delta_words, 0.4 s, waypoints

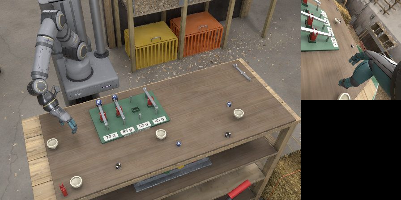R -359 1048 862, 0 100 0, 82 0 -58, 57, tips 13 4 104, 20 74 105, 5 74 105. Base. Camera 1160, 0 72 70, 100 1 0

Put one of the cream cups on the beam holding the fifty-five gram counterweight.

R left 1 away 1 tipaway 0 open 1t500500500i500499500m500500500 B500425500
